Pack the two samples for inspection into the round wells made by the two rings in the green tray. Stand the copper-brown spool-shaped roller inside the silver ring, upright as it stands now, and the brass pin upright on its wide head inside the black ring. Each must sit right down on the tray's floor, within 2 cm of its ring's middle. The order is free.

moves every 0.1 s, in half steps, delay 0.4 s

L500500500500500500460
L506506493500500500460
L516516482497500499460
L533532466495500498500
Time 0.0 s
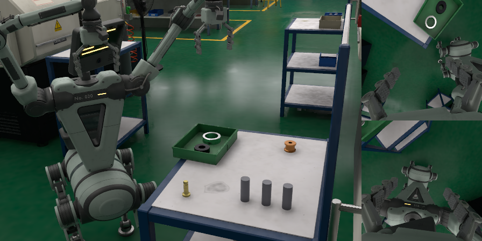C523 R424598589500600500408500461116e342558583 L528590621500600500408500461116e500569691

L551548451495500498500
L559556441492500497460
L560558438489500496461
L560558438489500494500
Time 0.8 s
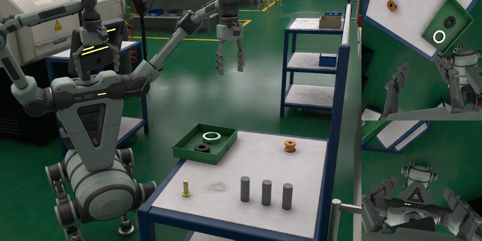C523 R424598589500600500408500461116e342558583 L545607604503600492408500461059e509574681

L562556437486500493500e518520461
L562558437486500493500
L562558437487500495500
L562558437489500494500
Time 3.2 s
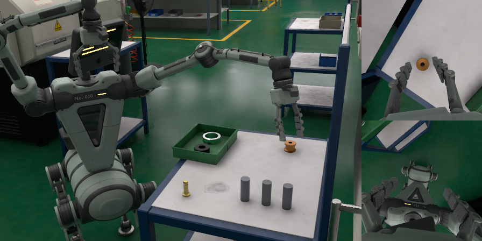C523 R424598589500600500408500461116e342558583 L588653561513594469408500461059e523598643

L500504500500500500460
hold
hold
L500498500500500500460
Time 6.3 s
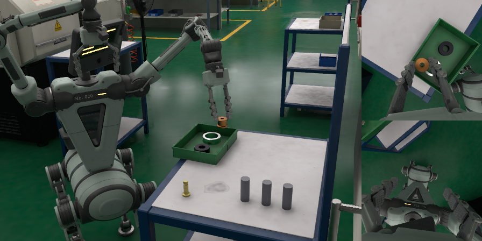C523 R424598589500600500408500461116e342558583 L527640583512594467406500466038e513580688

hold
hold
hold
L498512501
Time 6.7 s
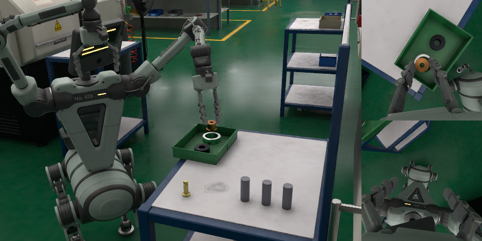C523 R424598589500600500408500461116e342558583 L522643584511594468406500466038e513581689

L498528501
L500534500
L500532500
L498530501
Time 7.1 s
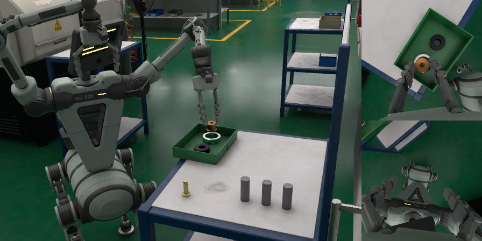C523 R424598589500600500408500461116e342558583 L522645584511594468406500466038e513581689

L498526501
L500516500
L500508500
hold
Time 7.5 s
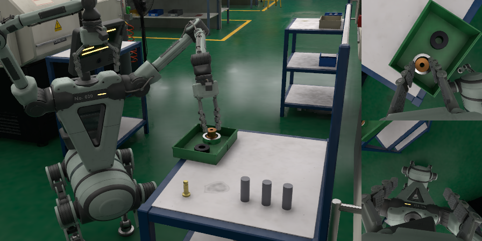C523 R424598589500600500408500461116e342558583 L521652584511594468406500466038e515583689

hold
hold
L500502500500500500516
hold
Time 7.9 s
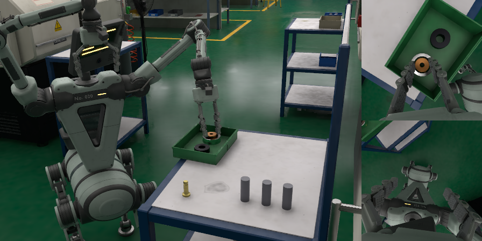C523 R424598589500600500408500461116e342558583 L521655584511594468406500466038e516583688

hold
hold
hold
hold
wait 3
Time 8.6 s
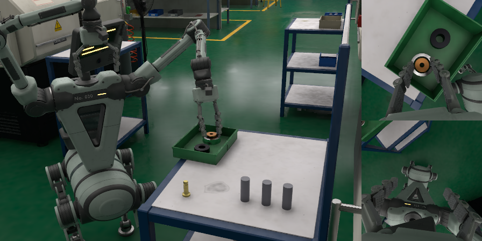C523 R424598589500600500408500461116e342558583 L521655584511594468406500466054e516583688

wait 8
R511506486497500499460 L499486503
R524516470497498497460 L499466507
R540526447494496496460e527508481 L499440513
R552534431491496495500e536512477 L503420523
R560538423489494494460e540514476 L519416542
R561540420488494492460e538516477 L533426560
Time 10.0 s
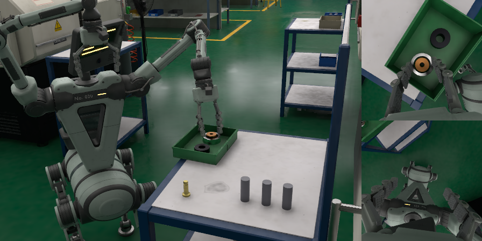C523 R426599587501600499408500461116e343559581 L521653585512594467406500466054e515583689

R562540422485494491460e536518477 L544444570
R561540420484492489460e536520477 L548458573e495532553
R563538420484492489500e536522477 L542472560
R561538420483492490500e539522478 L530480543
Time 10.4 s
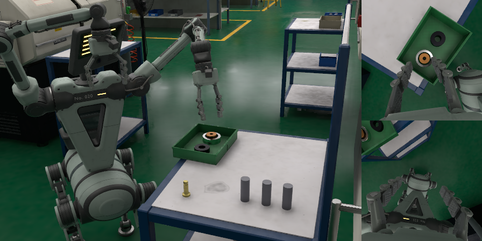C523 R437606572504600493410501457087e352562576 L524636592512594467406500466054e513585699

R561540420483492490500e537524479 L518490525
R563538420483492490500e537526479 L509496511502500499500
R562538418484492489500e539528480
R563538420484492489500
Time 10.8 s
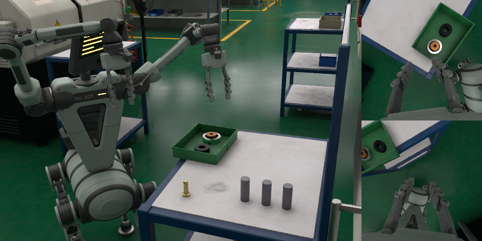C523 R451615555512598483412502452040e361567571 L533627606511594467406499467054e512591708

R561538420482492488500
R563538420483492490500
R563538420484492489500 L501500502
R563540420484492489500
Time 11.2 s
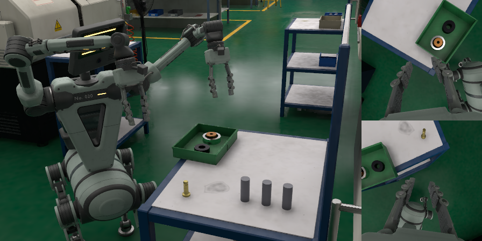C523 R465623537519594473415502447040e371574567 L535626608511594467406500467054e512592709

R561540420485492491500e550546489 L500500500
R560540423488494492500
R556538429488496492500
R548538437490496493500
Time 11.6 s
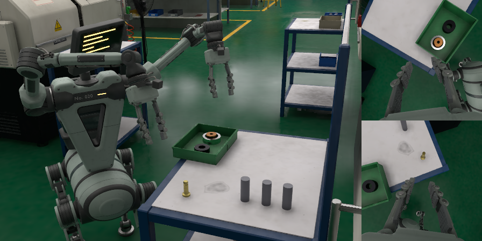C523 R479632520528589464419501441040e381583562 L535626609511594467406500467054e512592709

R533530457493496494500
R520518476
R510508487
R506506495
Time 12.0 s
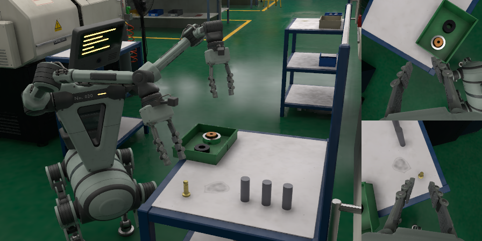C523 R491641504533584458422500438040e394596561 L535626609512594467406500467054e512592709

R503502497
hold
hold
hold
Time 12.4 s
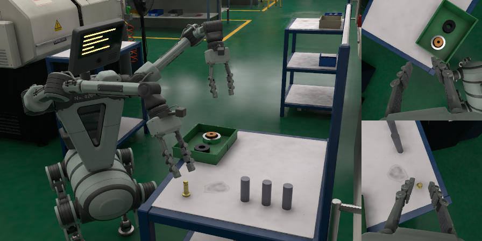C523 R495645499535583457423500437040e397600562 L535626609511594467406500467054e512592709

R499514498
R499530498
R500538500
R500538500501502502500
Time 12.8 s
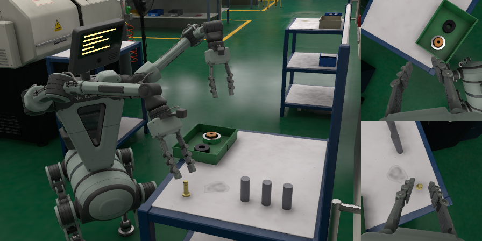C523 R496645499535583457422500437040e397600562 L535626609511594467406500467054e512592709

R500528500
R501516502500500500460
R498506501
R500504500
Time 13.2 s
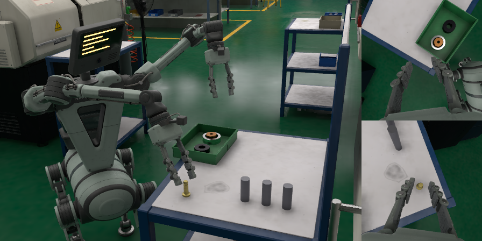C523 R495652498535583457422500437040e397603560 L535626609511594467406500467054e512592709

hold
R500500500
hold
hold
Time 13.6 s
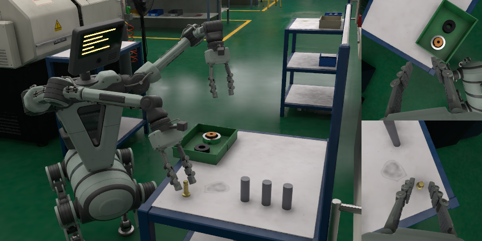C523 R495655498535583457422500437033e396603560 L535626609511594467406500467054e512592709

hold
hold
R500486500
R501470502
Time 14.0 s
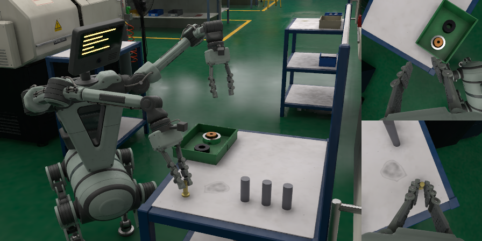C523 R495655498535583457422500437013e396603560 L535626609511594467406500467054e512592709

R501444508
R504428518501500497500
R509436544503500497500
R517456573505498496500
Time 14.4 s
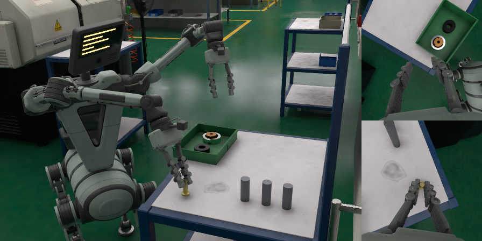C523 R496650499535583457422500437012e397603560 L535626609511594467406500467054e512592709

R522478589506498495500e487456519
R521494596506500495500
R522502598506498495500
R522500598508498494500
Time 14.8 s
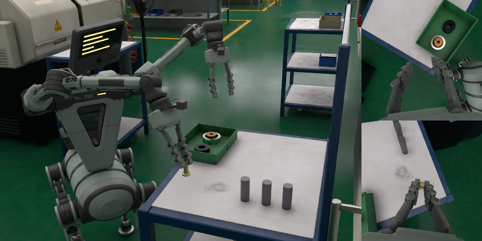C523 R498639508537583458422503437012e395595563 L535626609511594468406500467054e512592709

R521500596508498494500
R522500598506498495500
R523500597506498495500
R523504595506500495500
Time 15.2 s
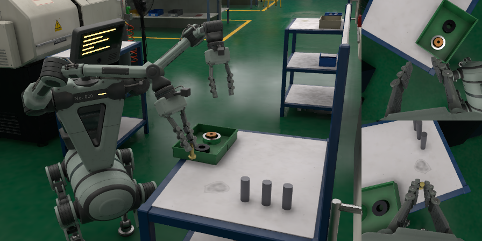C523 R503638532541583463423511437012e393587568 L535626609511594468406500467054e512592709

R521516591506500495500e513480529
R519530581505498496500
R510534552
R504534524502500499500
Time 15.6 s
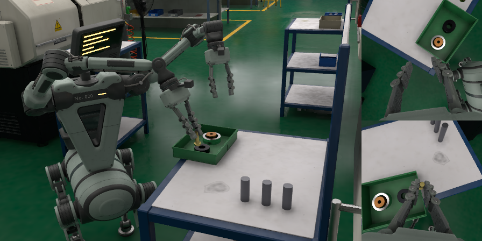C523 R507638551544583467424516437012e394582573 L535626609511594468406500467054e512592709

R501522506
R501512502
R500506500
hold
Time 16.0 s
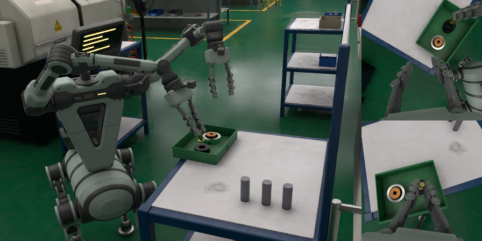C523 R509645563546583469424518437012e397581577 L535626609511594467406500467054e512592709

hold
hold
R500500500
hold
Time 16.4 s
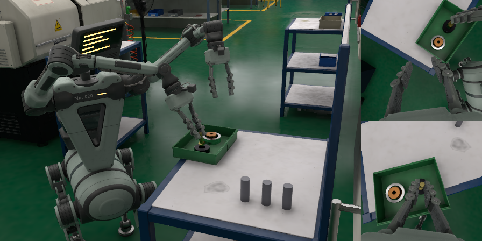C523 R509647564546583469424519437012e397581576 L535626609511594467406500467054e512592709

hold
R503506501502498499500
R503512501
R502512499
R500508500
hold
R498500496
hold
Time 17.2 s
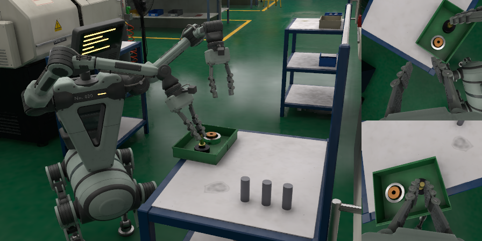C523 R510649564547583470425519437012e398582575 L535626609511594467406500467054e512592709

R497500497498500501500
R497500499495500504500
R500500500492500508500
R503502503491502509500
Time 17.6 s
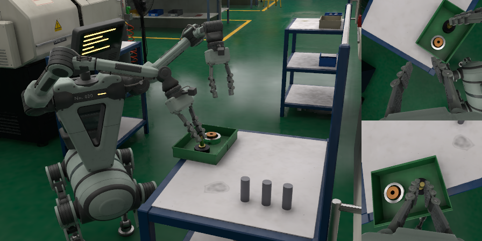C523 R510650563547583470425519437012e398583575 L535626609511594467406500467054e512592709

R503502503491500509500
R501500502490498507500
R500500500492494506500
R500502500495484502500
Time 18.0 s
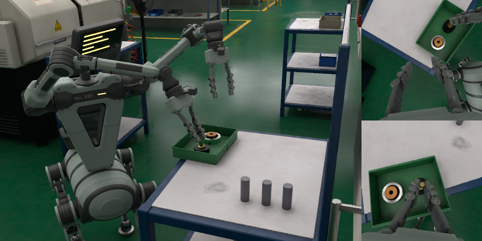C523 R510650564543584466424513436012e400582578 L535626609511594467406500467054e512592709

R500502500496476502500
R499502498498470501500
R500502500498472501500
R500502500498494501500
